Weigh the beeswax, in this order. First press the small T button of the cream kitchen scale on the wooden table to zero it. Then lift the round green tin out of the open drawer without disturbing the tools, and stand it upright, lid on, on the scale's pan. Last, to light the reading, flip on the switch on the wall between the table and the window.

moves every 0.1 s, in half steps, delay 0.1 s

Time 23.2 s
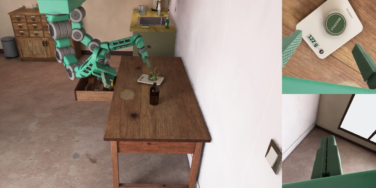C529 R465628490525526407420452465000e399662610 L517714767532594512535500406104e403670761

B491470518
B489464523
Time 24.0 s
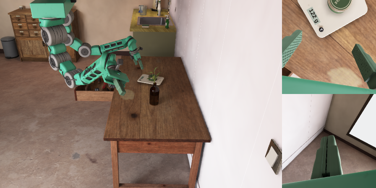C529 R487628471538526411426452454000e404662578 L497714752530594517549500413104e384670727

B481431542
B480429544
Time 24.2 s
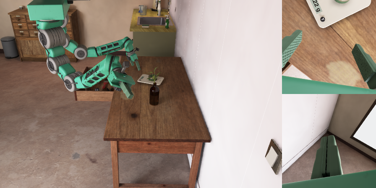C529 R494628466542526413428452450000e406662572 L491714748529594518552500415104e381670721

B480428544
B480426546
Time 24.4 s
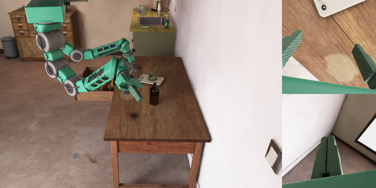C529 R505628460547526416431452446000e410662560 L485714740528594520558500418104e376670707

B480426546
B479425546
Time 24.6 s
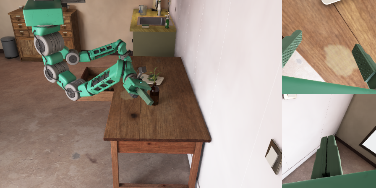C529 R519628453554526420436452441000e418662542 L476714731527594522564500423104e369670685

B479426545
B480429544
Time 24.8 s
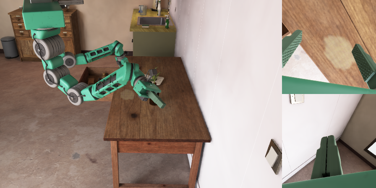C529 R531628447559526424440452437000e423662530 L469714722525594524569500428104e366670669

B481431543
R501500502 B482434541
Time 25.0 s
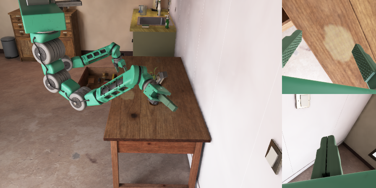C529 R542628443564526428444452433000e430662519 L463714713523594525573500432104e364670655

B482436540
B483441537
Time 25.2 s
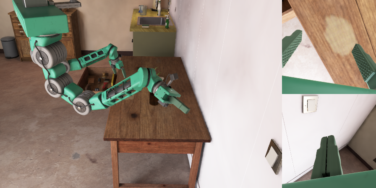C529 R553628440568526432448452430000e437662510 L459714706522594527577500436104e363670641

B484445535
B485450531
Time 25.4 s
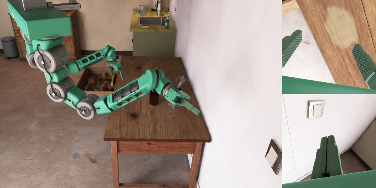C529 R561628439571526434451452428000e440662505 L456714700521594528580500440104e362670635

B487456527
B488461524
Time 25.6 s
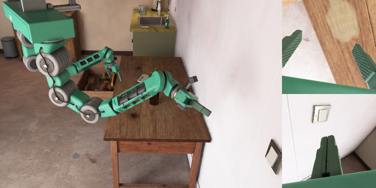C529 R571628437574526438455452425000e448662495 L452714692519594529583500444104e363670619

B490468520
B492474516
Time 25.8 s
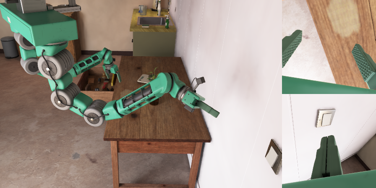C529 R576628436576526440457451424000e450662493 L451714687518594529584500446104e363670615

B495482511
B496488508
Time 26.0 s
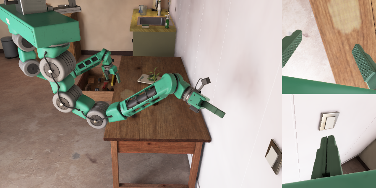C529 R581628435577526442459452423000e454662489 L449714684518594530586500448104e363670609

hold
hold
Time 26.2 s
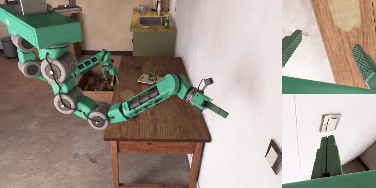C529 R584628435578526443460452422000e456662487 L448714682517594530586500450104e363670606

hold
hold
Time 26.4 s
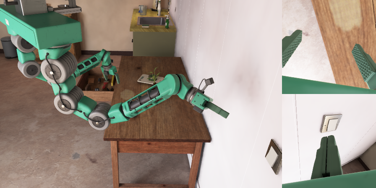C529 R584628435578526443460452422000e455662487 L448714682517594530586500450104e363670606

hold
hold
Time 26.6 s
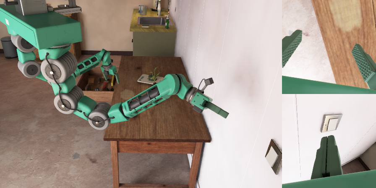C529 R584628436578526443460452422000e455662487 L448714682517594530586500450104e363670606

hold
R505508491
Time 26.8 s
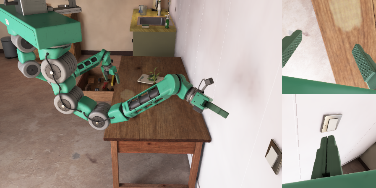C529 R584628435578526443460452422000e455662487 L448714682517594530586500450104e363670606

R511518478
R524536457
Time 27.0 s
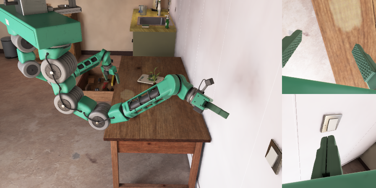C529 R585629434578526443460452422000e456662487 L448714682517594530586500450104e363670606

R531550439
R540564422
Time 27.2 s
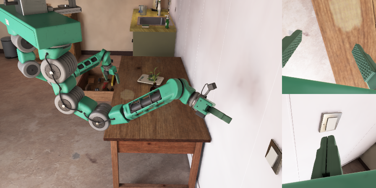C529 R587633430578526443460452422000e456662486 L448714682517594530586500450104e363670606

R543570415
R545572413
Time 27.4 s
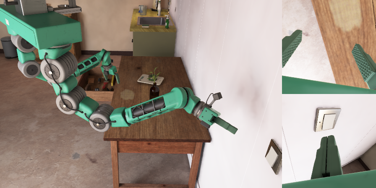C529 R592641420578526443460452422000e459661482 L448714682517594530586500450104e363670606

R547572414
R554562425
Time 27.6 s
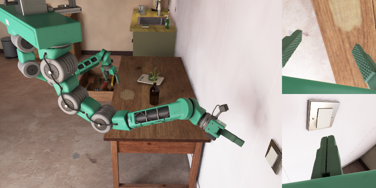C529 R596648411578526443460452422000e462659478 L448714682517594530586500450104e363670606

R561548439
R565528466
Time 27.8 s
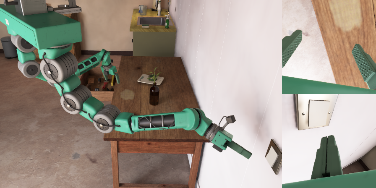C529 R601652406578526443460452422000e464658476 L448714682517594530586500450104e363670606

R565512484
R555502498
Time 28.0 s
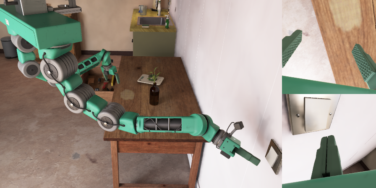C529 R607654403578526443460452422000e469653474 L448714682517594530586500450104e363670606

R544500501
R533500502
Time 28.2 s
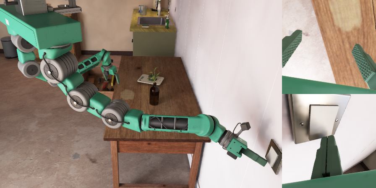C529 R613655403578526443460452422000e475646472 L448714682517594530586500450104e363670606

R527498502
R523498501
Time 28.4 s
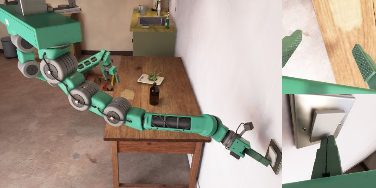C529 R614655403578526443460452422000e476645472 L448714682517594530586500450104e363670606

hold
hold
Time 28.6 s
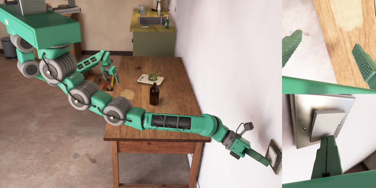C529 R614655403578526443459452422000e477644472 L447714682517594530586500450104e363670606

hold
R508498500500500500540
R491498501500500500540
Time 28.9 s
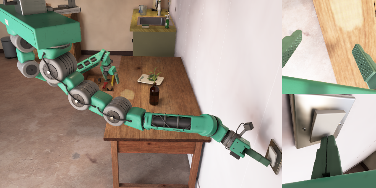C529 R614655403578526443459452422000e477645472 L447714682517594530586501450104e363670606

R458500502500500500540
R426502502500498500540
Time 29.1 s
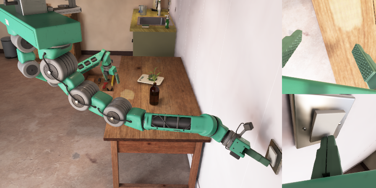C529 R613654403578526443459452422000e474648473 L448714682517594530586500450104e363670606

R408512501500498500540
R410512500500500500540
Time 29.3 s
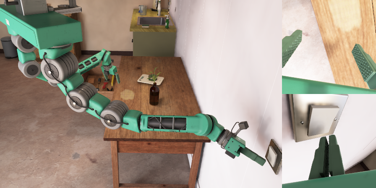C529 R605655403578526444460452422012e466655474 L448714682517594530587500450104e363670606

R418510500500500500540
R422512501500500500540
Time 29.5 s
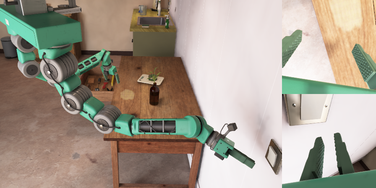C529 R596656403578526444460452422030e460661476 L448714682517594530586500450104e363670606

R420518501500500500540
R420520501500500500540
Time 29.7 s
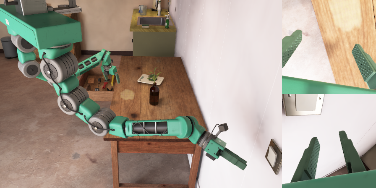C529 R591657403579526444460452422044e457663476 L448714682517594530586500450104e363670606

R422518501500500500540
R425516500500502500540
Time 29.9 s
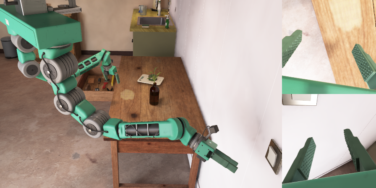C529 R581659404579526444460452422066e447668479 L448714682517594530586500450104e363670606

R439514500500500500534
R456510499
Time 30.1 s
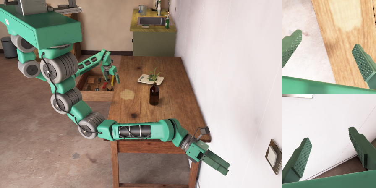C529 R573661404578526443460452422084e442671481 L448714682517594530586500450104e363670606

R479504500
R494500500
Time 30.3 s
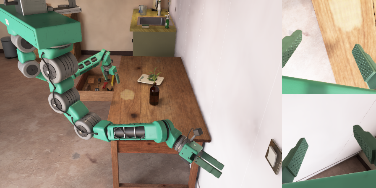C529 R569662404579526444460452422102e439672482 L448714682517594530586500450104e363670606

hold
hold
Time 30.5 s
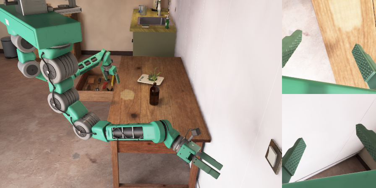C529 R569662404579526444460452422104e439672482 L448714682517594530586500450104e363670606

hold
hold
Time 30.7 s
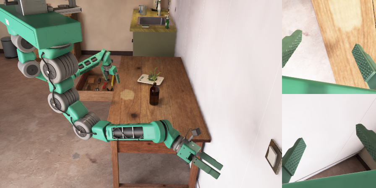C529 R569662404579526444460452422104e439672482 L448714682517594530586500450104e363670606

hold
hold
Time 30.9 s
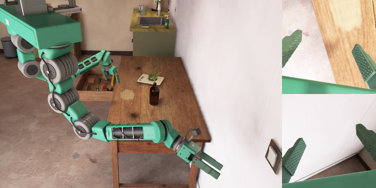C529 R569662404579526444460452422104e439672482 L448714682517594530586500450104e363670606

hold
hold
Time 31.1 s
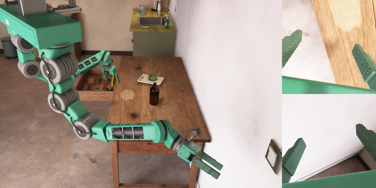C529 R569662404579526444460452422104e439672482 L448714682517594530586500450104e363670606

hold
hold
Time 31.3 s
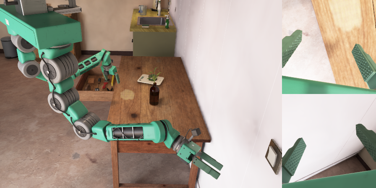C529 R569662404579526444460452422104e439672482 L448714682517594530586500450104e363670606

done
